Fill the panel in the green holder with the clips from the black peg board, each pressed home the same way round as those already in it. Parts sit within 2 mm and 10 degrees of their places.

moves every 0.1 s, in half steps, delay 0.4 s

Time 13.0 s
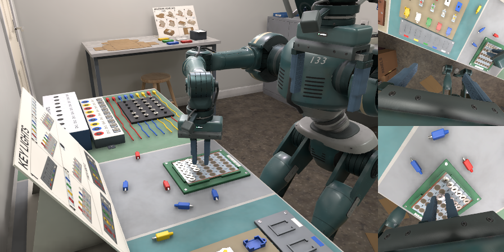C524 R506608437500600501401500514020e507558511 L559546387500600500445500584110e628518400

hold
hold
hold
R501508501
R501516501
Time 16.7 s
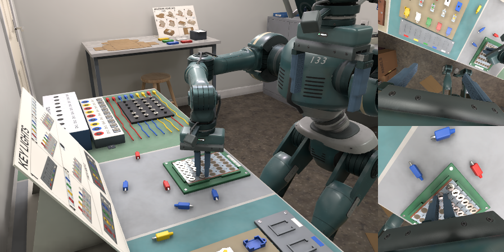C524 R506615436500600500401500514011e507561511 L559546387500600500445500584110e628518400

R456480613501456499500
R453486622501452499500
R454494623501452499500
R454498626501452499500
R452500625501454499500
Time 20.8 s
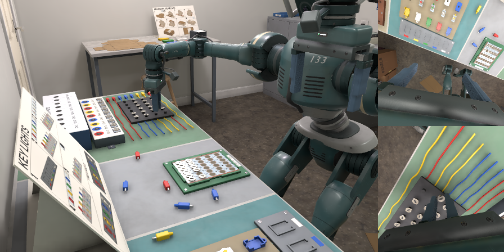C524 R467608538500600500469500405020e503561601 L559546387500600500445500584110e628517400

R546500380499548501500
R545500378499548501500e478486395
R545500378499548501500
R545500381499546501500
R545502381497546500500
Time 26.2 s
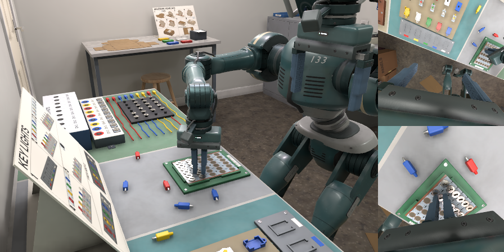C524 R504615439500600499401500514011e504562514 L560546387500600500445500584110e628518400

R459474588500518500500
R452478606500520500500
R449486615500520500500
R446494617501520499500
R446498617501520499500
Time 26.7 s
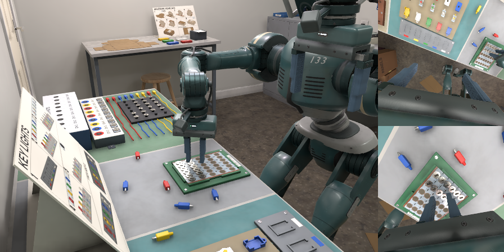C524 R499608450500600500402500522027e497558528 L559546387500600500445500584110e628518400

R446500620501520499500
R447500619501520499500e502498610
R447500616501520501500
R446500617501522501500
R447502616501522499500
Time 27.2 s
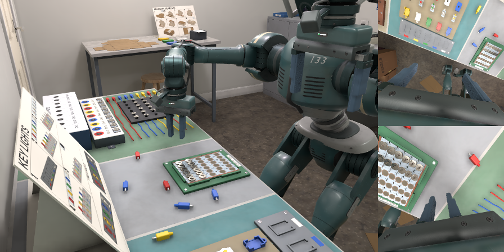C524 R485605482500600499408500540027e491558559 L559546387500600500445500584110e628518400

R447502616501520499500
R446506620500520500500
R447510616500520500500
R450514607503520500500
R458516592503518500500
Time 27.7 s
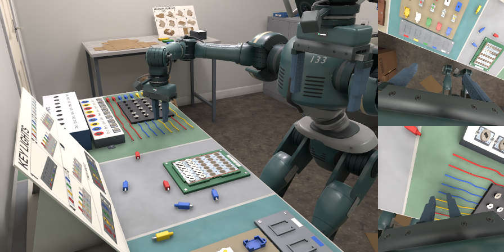C524 R471605511500600500417500556027e494559582 L559546387500600500445500584110e628517400

R471518566500516500500
R483516538500510500500
R492514518501506501500
R498512504
hold
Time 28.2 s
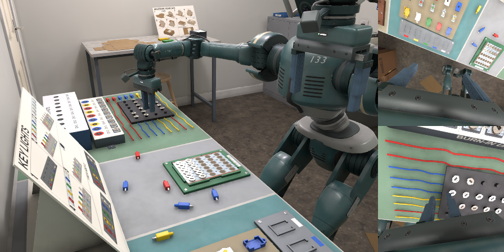C524 R457608541500600500429500571027e503561600 L559546387500600500445500584110e628517400

hold
R500500500
hold
R500502500
R499510499
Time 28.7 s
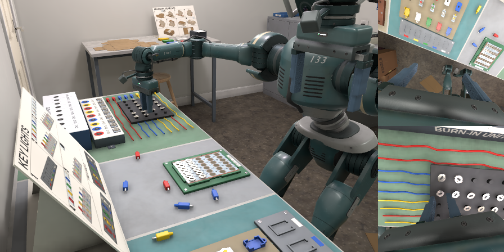C524 R455612546500600500433500574027e504562602 L559546387500600500445500584110e628517400

R499520499
R500518500
R500512500
R500506500
R500502500500500500473
hold
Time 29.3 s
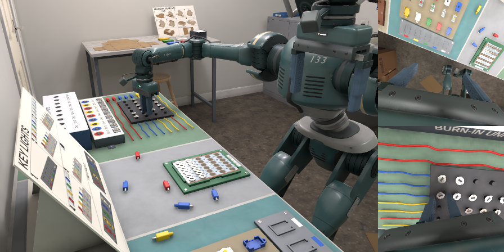C524 R455615546500600500433500574027e504563602 L559546387500600500445500584110e628517400

R500500500
hold
R500498500
R500490500
R502482496
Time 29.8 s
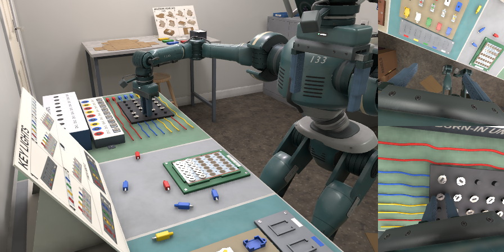C524 R455616546500600500433500574020e504563602 L559546387500600500445500584110e628517400

R509474483500496500500e497486494 Le501500501
R518472467500492500500
R533470439500488500500
R548472411500482500500
R558478393500480500500
R561486384499480499500
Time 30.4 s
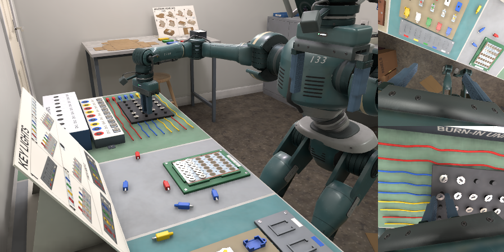C524 R456611544500600500432500573020e503561601 L559546387500600500445500584110e628517400

R563494383499480499500e468486423
R563498383500480500500e471488417
R563500383500480500500e474494406
R563502383499478499500
R564502384499478499500
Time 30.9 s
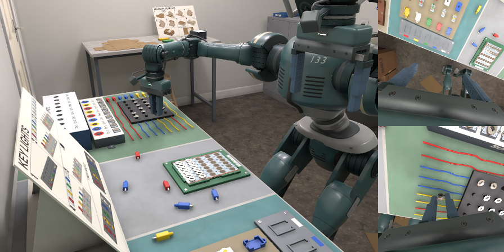C524 R471605517500600500420500560020e495558585 L559546387500600500445500584110e628517400

R564500384499480501500
R563500383499480501500
R563502383500480500500
R563508383500480500500
R563512386497478500500
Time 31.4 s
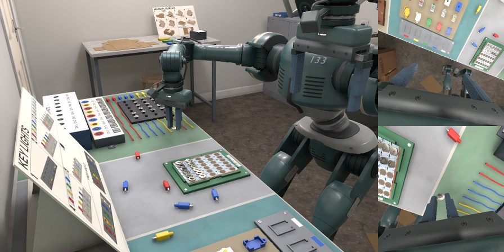C524 R489606484500600500410500543020e491557556 L559546387500600500445500584110e628517400

R557516394497480500500
R551520405500480500500
R536522433500484500500
R519522462499490501500
R505518485
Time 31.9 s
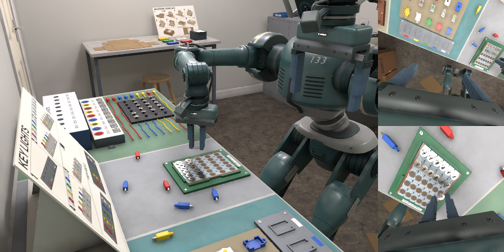C524 R505607455500600501403500526020e496558530 L559546387500600500445500584110e628517400

R500514494
R500512500
R500510500
R499506501
hold
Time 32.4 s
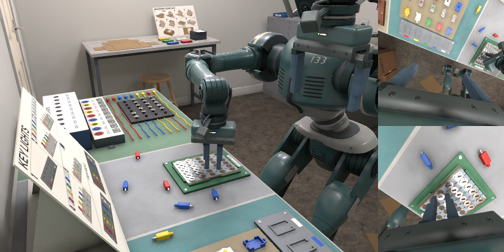C524 R513613439500600500401500514020e505560514 L559546387500600500445500584110e628517400

hold
R500500500
hold
R500504500500498500500
R500506500
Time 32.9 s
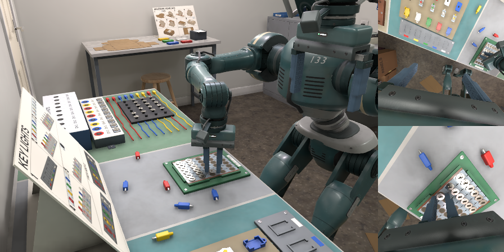C524 R513615440500600500401500514020e505561514 L559546387500600500445500584110e628517400

R500506500
R500506500
hold
R500502500500500500510
R500502500500500500504
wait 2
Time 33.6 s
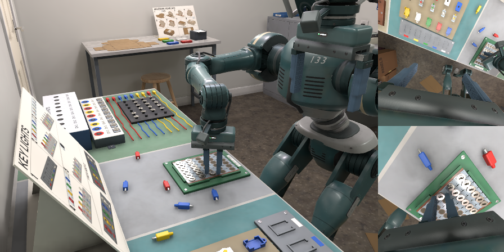C524 R513616440500600500401500513020e505562514 L559546387500600500445500584110e628517400

R501500499
R500494500
R500488500
R500488500
hold
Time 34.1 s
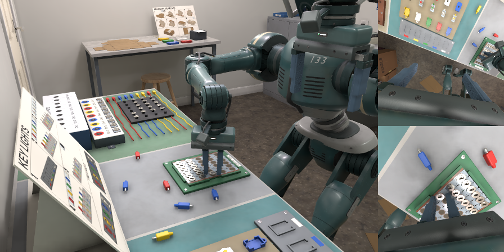C524 R513616440500600500401500513024e505562514 L559546387500600500445500584110e628517400

hold
R500500500500500500487
hold
hold
hold
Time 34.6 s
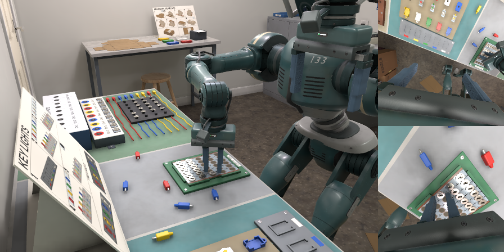C524 R513614439500600500401500513024e505561514 L559546387500600500445500584110e628517400

hold
R500506500
R500514500
R500520500
R500526500
R500526500
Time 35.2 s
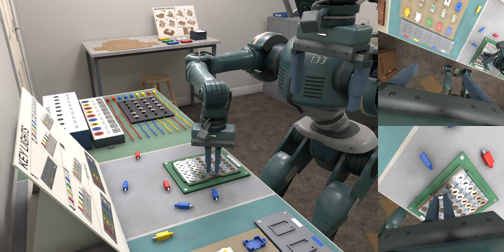C524 R514615439500600500401500513011e505561514 L559546387500600500445500584110e628517400

hold
hold
R499504501
R497484503501502499515
R490470515500516500500
R479464533500532500500
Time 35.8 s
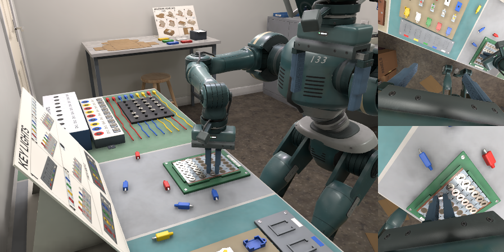C524 R514615439500600499401500513011e505562514 L560546387500600500445500584110e628517400

R459470558500556500500
R442474582500578500500
R432480600500590500500e459480599
R428486607500592500500e464488608
R425492610500592500500e473496611
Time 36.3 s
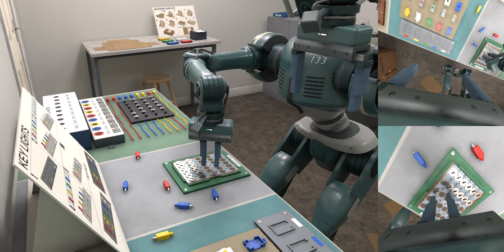C524 R510609445500600500405500531026e500558521 L559546387500600500445500584110e628517400

R423500611500594500500
R426502608500594500500
R423500611500596500500
R425500610500592500500
R426500608500592500500
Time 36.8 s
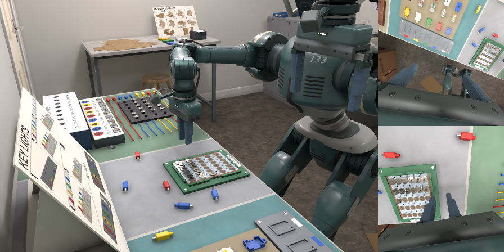C524 R492605470500600500454500589026e492556545 L559546387500600500445500584110e628517400

R425500610503594500500
R426502611503594500500
R427506610500592500500
R426510608500594500500e521502557
R432514600501592501500e516498540
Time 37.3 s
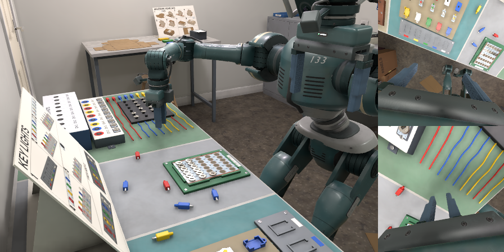C524 R471605500500600499541501591026e492557573 L559546387500600500445500584110e628517400

R441516586501586501500
R457516560501566501500
R475516537501548501500
R490514515501524501500
R497512506500508500500
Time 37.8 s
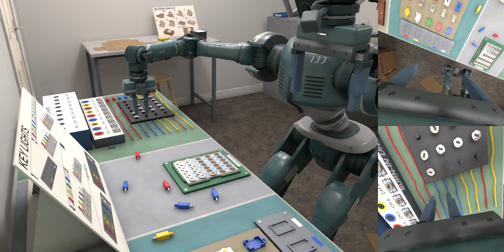C524 R451608530500600500597500524026e497558589 L559546387500600500445500584110e628517400

hold
hold
hold
R500512497
R500520497
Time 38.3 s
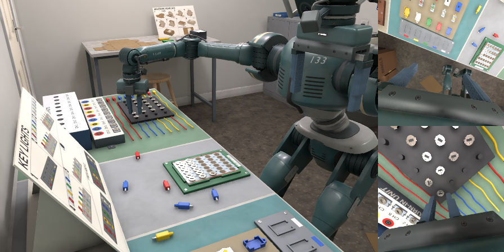C524 R444612540500600500599500485026e498560592 L559546387500600500445500584110e628517400

R500518500
R500512500
R500508500
R500504500500500500474
hold
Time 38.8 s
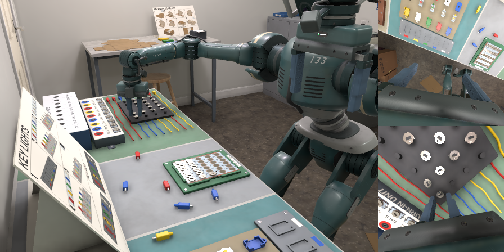C524 R444614539500600500599500486026e498561592 L559546387500600500445500584110e628517400

hold
hold
R500498500
R500490500
R503482497500496500500
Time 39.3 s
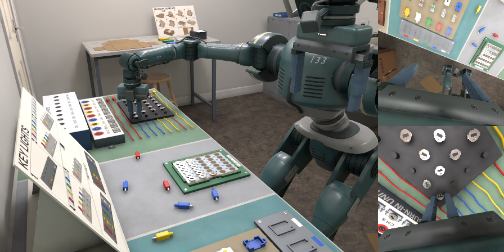C524 R444616540500600500599500486021e498561592 L559546387500600500445500584110e628517400

R510474485500484500500
R521470469500468500500
R538468442500444500500
R556472420500422500500
R566480404500412500500
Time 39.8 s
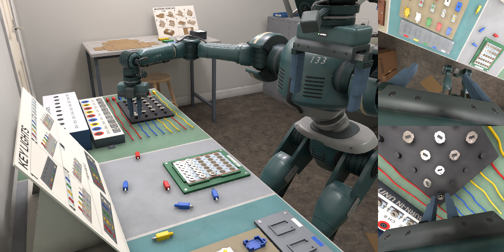C524 R445612538500600500600500491020e498560591 L559546387500600500445500584110e628518400

R570486396500408497500
R571494395500408497500e481490439
R572498396500408500500e483488436
R572500396500406500500
R572500396499406499500
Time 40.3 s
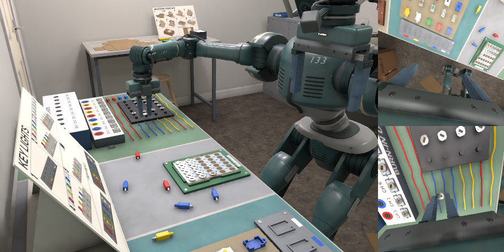C524 R461606516500600500580500560020e495558582 L559546387500600500445500584110e628517400

R571500395499408499500
R572500393500408500500
R572502396500408500500
R574504395500406500500
R572508396500406500500
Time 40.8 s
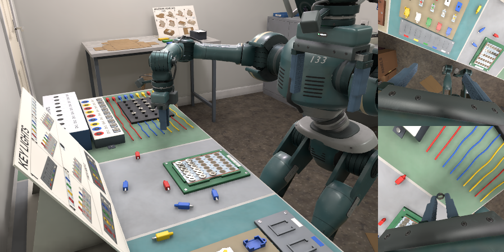C524 R479605490500600500512500599020e491557566 L559546387500600500445500584110e628517400

R571512397499408499500
R566516404499408499500
R558518415500412500500
R540520440500430500500
R525520465500452500500
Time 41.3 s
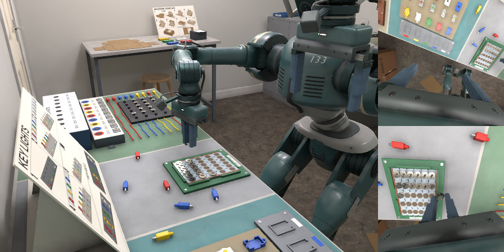C524 R502607458500600500424500565020e495557532 L559546387500600500445500584110e628517400

R509518486500476500500
R502516496
R500512500
R500510500
hold
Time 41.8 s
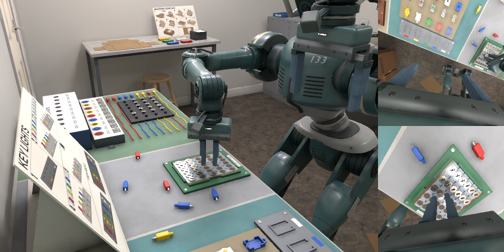C524 R512612444500600501401500514020e502560518 L559546387500600500445500584110e628517400

hold
hold
R500502503
R501506504
R500508503
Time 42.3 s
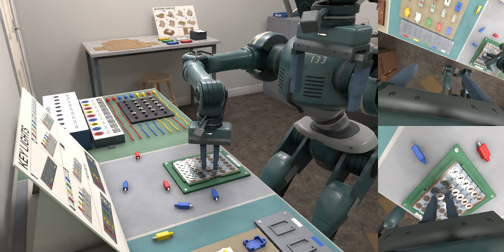C524 R512615444500600501401500514020e502561518 L559546387500600500445500584110e628517400

R499506501
R500504500
R500502500500500500510
R500502500500500500504
hold
hold
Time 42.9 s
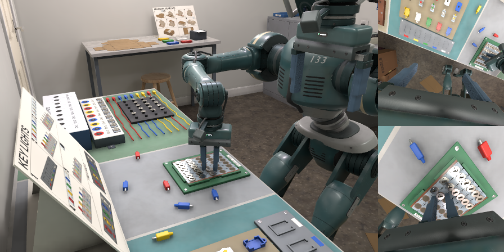C524 R512616444500600501401500514020e502562518 L559546387500600500445500584110e628517400

R500500500
R500494500
R500488497
R500488497
hold
hold
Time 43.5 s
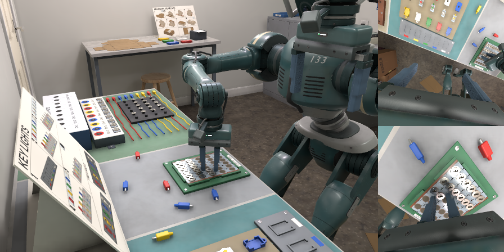C524 R512616444500600500401500514024e502562518 L559546387500600500445500584110e628517400

R500500500500500500487
hold
hold
hold
R500502500
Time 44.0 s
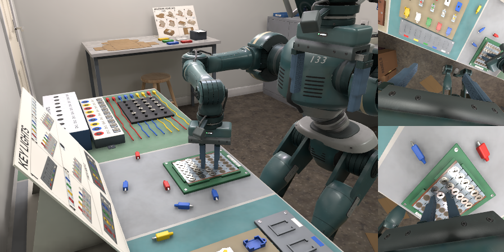C524 R512614444500600501401500514024e502561518 L559546387500600500445500584110e628517400

R500508500
R500514500
R500518500
R500528500
R499528501500500500500
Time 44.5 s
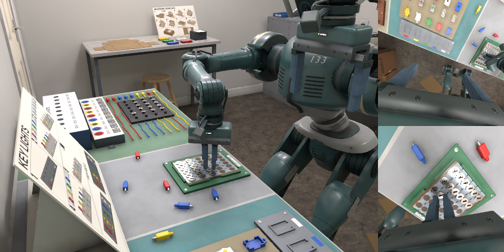C524 R512615444500600501401500514011e502561518 L559546387500600500445500584110e628517400

hold
hold
hold
R500504503
R500484506503500500515
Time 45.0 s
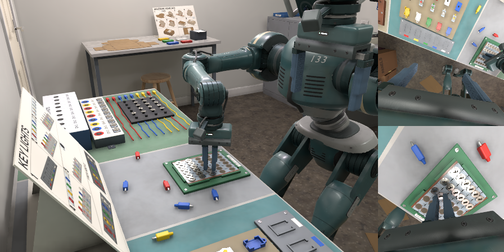C524 R512615444500600499401500514011e502562518 L560546387500600500445500584110e628517400

R494470517
R488464534500500500500
R477470563
R468474588
R462480605
R458486613
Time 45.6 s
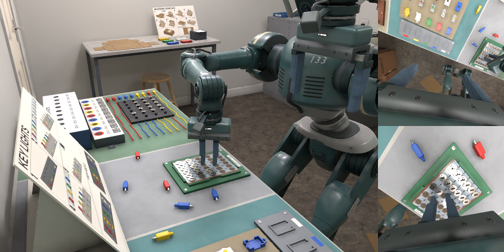C524 R510610448500600500401500514026e500559522 L559546387500600500445500584110e628517400

R458492619501500499500
R458498619e489500620
R458502619e501496620
R457502620e511500619
R457500618
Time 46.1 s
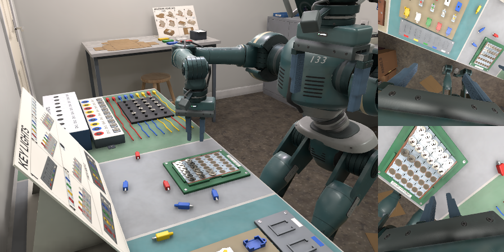C524 R500605476500600499401500514026e491558551 L559546387500600500445500584110e628517400

R457500618
R458500619
R458500619
R458502616
R457502618
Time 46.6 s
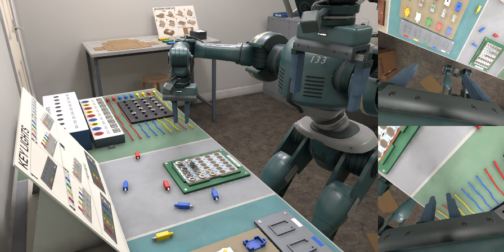C524 R488605509500600499401500514026e495559584 L559546387500600500445500584110e628517400

R457506618
R460510615501500499500
R463514606
R466516592
R475516567
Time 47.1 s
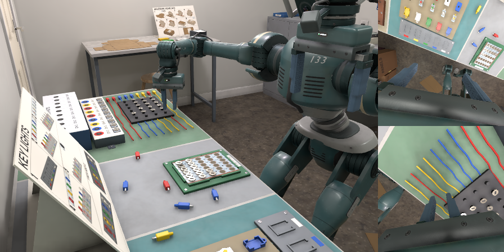C524 R476606542500600499401500514026e509562609 L559546387500600500445500584110e628517400

R486516538
R494516517
R497512506
R500506500
hold
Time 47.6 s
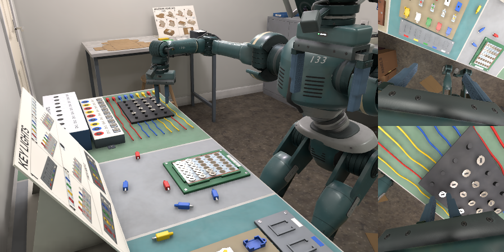C524 R468610563500600499401500514026e519563618 L559546387500600500445500584110e628517400

hold
hold
R500510500
R501520499500502500500
R500518500
R500512500
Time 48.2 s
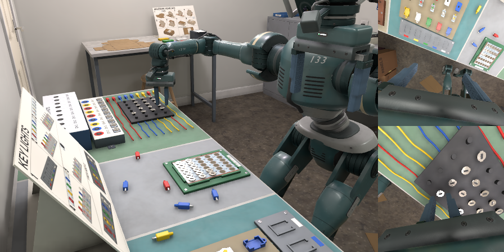C524 R468612564500600500401500514026e519563619 L559546387500600500445500584110e628517400

R500506500
R500502500500500500474
hold
hold
hold
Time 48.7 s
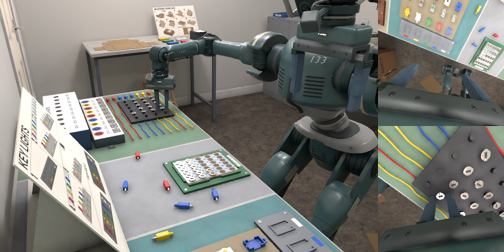C524 R468616564500600500401500515026e520563619 L559546387500600500445500584110e628517400

hold
R501492499
R502482496
R505474485
R511470468
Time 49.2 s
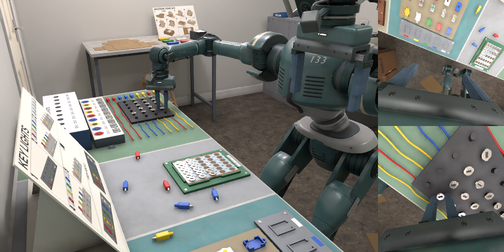C524 R468616564500600500401500515020e520563619 L559546387500600500445500584110e628517400

R520470440
R529472415
R537480396e451488450 Le500500500
R539486389e448486442
R539492387e447488432
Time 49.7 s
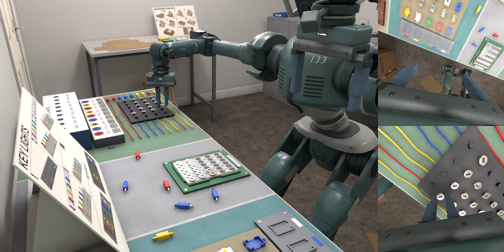C524 R470610559500600500401500515020e516563616 L559546387500600500445500584110e628517400

R540500385
R540500385
R540500385499500501500
R540500388
R539500389e470488399
